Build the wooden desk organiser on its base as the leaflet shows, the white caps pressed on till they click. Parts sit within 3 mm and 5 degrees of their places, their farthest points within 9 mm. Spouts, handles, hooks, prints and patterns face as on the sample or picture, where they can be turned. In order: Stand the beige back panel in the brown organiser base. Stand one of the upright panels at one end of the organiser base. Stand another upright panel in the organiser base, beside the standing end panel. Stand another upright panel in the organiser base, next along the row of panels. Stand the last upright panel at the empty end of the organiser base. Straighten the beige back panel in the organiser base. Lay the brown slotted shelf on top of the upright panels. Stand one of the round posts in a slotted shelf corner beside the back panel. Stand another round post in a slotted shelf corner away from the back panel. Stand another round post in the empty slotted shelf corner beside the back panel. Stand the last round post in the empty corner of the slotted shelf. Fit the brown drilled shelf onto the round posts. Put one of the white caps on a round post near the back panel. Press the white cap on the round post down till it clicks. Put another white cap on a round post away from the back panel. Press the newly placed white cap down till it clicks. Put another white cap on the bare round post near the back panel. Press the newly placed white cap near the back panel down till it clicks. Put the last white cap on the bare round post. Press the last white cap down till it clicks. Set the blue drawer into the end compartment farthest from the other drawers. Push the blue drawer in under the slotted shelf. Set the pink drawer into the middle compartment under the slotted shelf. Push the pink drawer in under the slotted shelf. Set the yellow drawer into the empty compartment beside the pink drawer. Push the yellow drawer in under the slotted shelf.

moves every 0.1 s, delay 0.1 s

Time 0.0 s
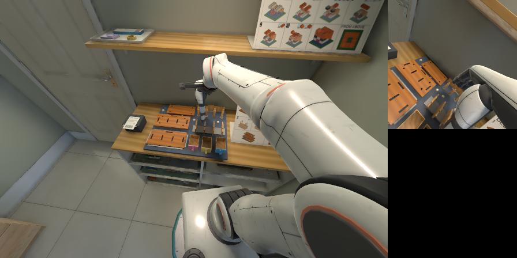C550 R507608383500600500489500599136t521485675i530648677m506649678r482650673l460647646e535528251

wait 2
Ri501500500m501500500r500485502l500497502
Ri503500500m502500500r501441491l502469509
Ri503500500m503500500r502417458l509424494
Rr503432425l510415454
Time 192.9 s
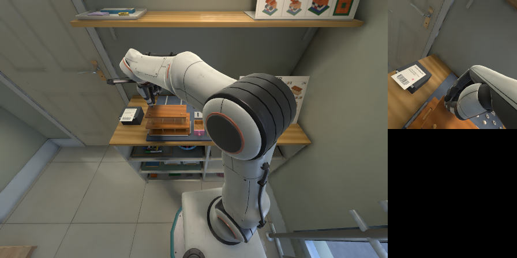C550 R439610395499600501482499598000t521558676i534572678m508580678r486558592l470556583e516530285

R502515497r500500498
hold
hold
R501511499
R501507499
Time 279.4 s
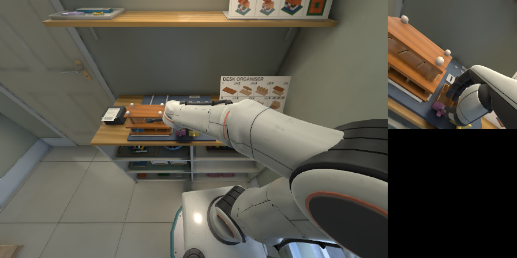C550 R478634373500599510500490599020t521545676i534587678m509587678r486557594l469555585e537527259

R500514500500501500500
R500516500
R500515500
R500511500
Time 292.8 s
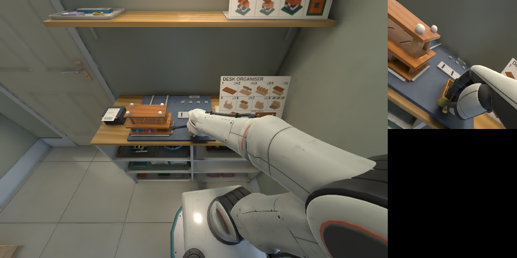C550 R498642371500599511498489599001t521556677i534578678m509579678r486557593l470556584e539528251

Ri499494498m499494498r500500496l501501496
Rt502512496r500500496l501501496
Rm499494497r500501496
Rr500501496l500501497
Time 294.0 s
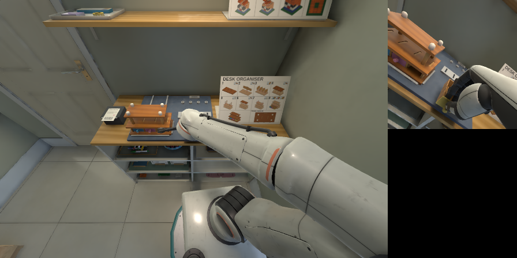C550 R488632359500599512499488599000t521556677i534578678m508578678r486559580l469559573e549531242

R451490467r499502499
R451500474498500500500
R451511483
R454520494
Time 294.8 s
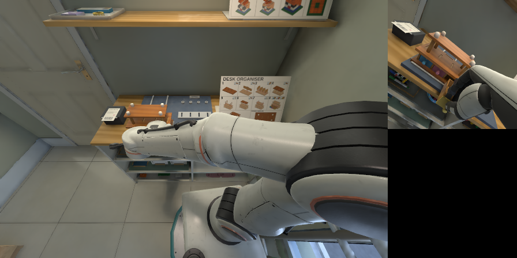C550 R451638347501599511501489599000t521556677i534578678m508578678r485561579l469560572e536526264

R497500500
hold
hold
R498500501501504500500
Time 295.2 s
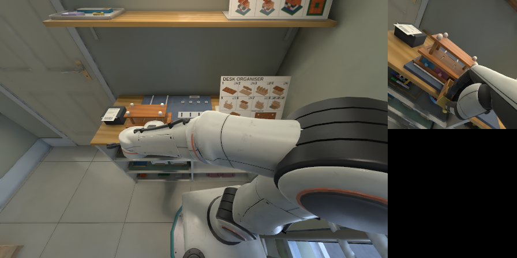C550 R449638347500599511501489599000t521556677i534578678m508578678r485561579l469560572e533526266

R496500502502507500500
R496500506502506500500
R499500510501504500500
R501500513
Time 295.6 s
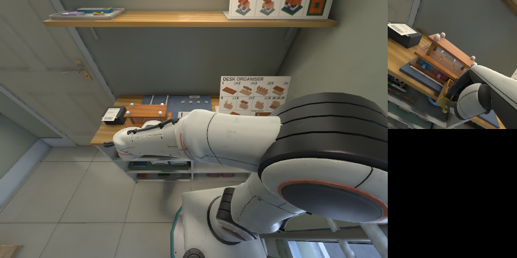C550 R448638349501599513509487599000t521556677i534578678m508578678r485561579l469560572e530526268

R501500512
R499499507
R497499502
R499499502501498500500
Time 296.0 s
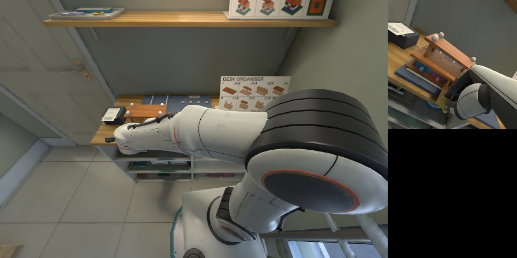C550 R447638354501599513509487599000t521556677i534578678m508578678r485561579l469560572e527526269

R503499504501497500500
R505500506500496500500
R505500508500496500500
R505500508500497500500
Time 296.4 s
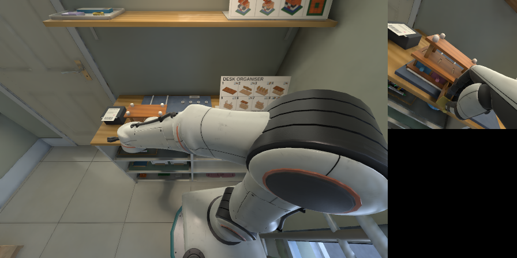C550 R448639356501599513505487599000t521556677i534578678m508578678r485561579l469560572e527526269

R504500508500498501500
R503500505
R502499501501499500500
hold
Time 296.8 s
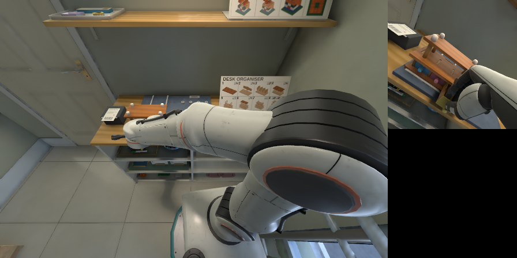C550 R449639358500599513502487599000t521556677i534578678m508578678r485561579l469560572e528526269

hold
R501500501t501509497i499495498m500496498
Rt500503499i500498499m500499499
R501499502503500500500t500499500i500501500m500501500
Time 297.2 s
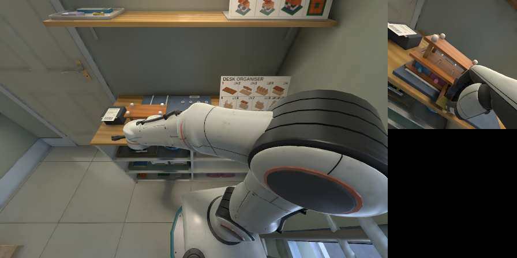C550 R449639359501599513501487599001t521556677i534578678m509578678r485561579l469560572e528526269

R502498504508500500500t500499500i500502500m500501500
R502498506514500500500t500498500i500502500m500502500
R502497507517500501500t500498500i500502500m500502500
R501498506515500501500i500502500m500502500
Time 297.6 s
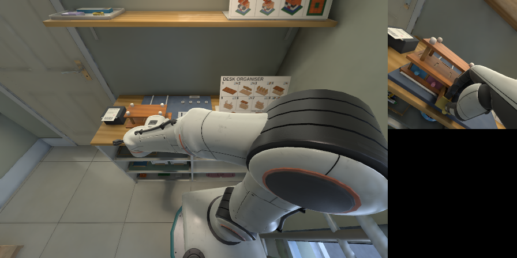C550 R449638361501596528501472596005t521554677i534580678m509580678r485561579l469560572e527526269

R501498504511500501500t500498500m500501500r500500501l500500501
R501494500506502501500m500499500
R501490494502505503500m500499500
R501493487501511506500r500497504l500499502
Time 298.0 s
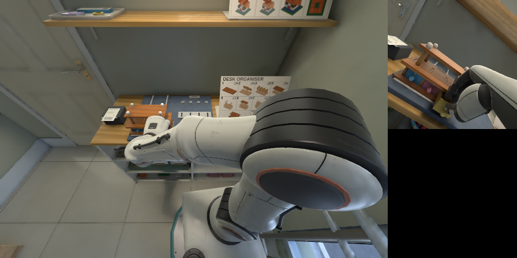C550 R449636363500591541504459591009t521552677i534582678m509581678r485561580l468560573e525527270

R502500481501516509500r500499505l502496505
R501505475501522511500m500501500r500500506l501498504
R500509473502525513500i500499500r500500506l501498507
R500516478504526513500
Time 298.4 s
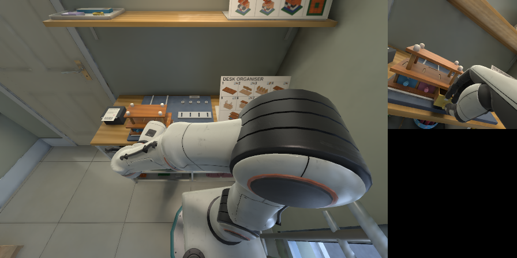C550 R449636354497590544535460585009t521552677i534582678m509581678r486560586l469557578e522527270

R500523487505526512500r500500503l501499505
R500524494505522509500r500500503
R500520501504517507500l501500502
R501511512502509504500r500499502
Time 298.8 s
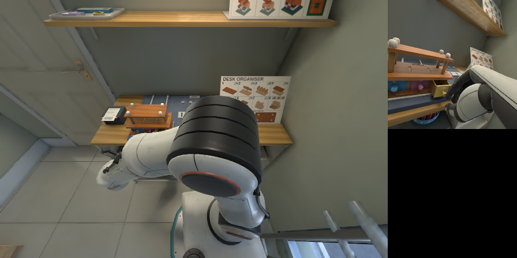C550 R449645349499585552568462563009t521551677i534581678m509582678r486559591l469555584e504531273

R501503522
R501499527r500499501
R501499526500500500500r500499501
R501499520r500499501
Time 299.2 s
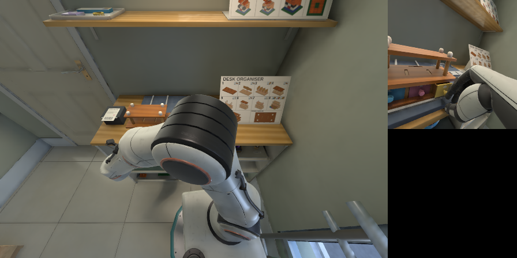C550 R449647359500585553571463560009t521551677i534581678m509582678r486558593l470555585e499534277

R501499513
R500499506
Ri500501500
hold
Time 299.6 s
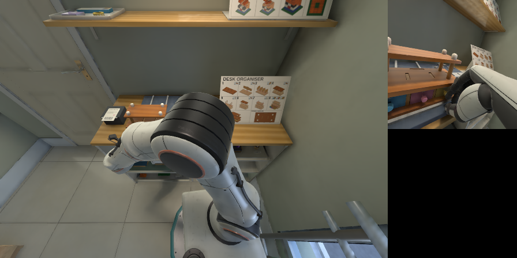C550 R449647364500585553571463559008t521551677i534581678m509582678r486557594l470555585e498534280

hold
R501498493
R501494487499500500500t501497500i500503500m500502500
R501485482494500498500t501492500i500508500m500508500
R501476479489501497500t500487500i500513500m500513500
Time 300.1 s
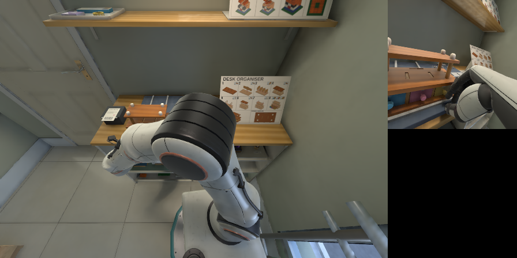C550 R449646361500585553571463560010t521551677i534582678m509582678r486557594l470555585e499534278

R500470479486501497500t500485500i500515500m500515500
R500470480485501496500
R500478486489501497500
R500486491493501498500
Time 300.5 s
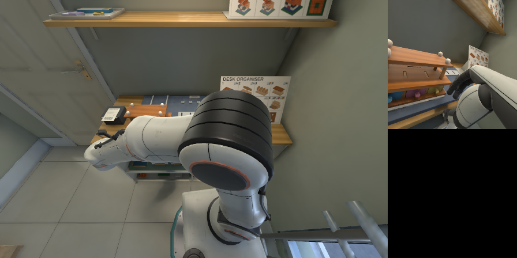C550 R449634351505593536570471565042t521535677i534598678m509598678r486557594l470555585e509530274

R501493496496500499500
hold
R501500500
hold
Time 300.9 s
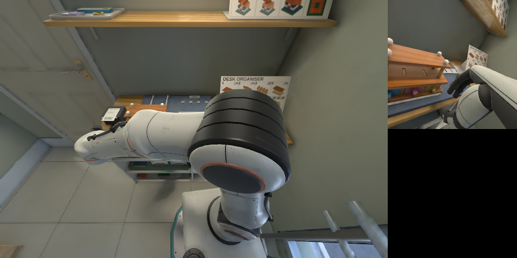C550 R449631349507595530570475566045t521534677i534599678m509600678r486557594l470555585e511529274

hold
hold
hold
hold
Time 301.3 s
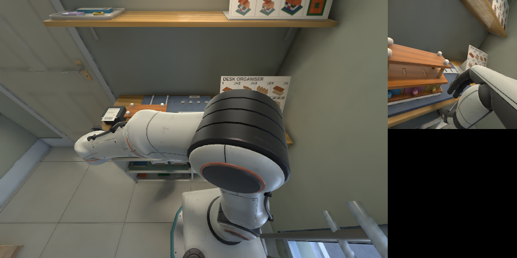C550 R449631349507595530570474566045t521534677i534599678m509600678r486557594l470555585e511529274

hold
hold
hold
hold
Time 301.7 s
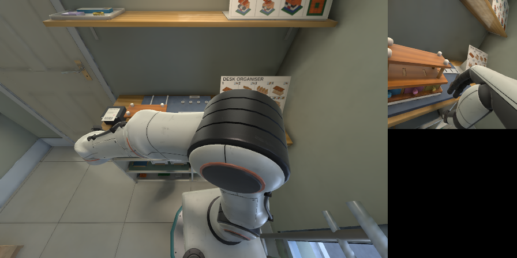C550 R449631349507595530570474566045t521534677i534599678m509600678r486557594l470555585e511529274

done
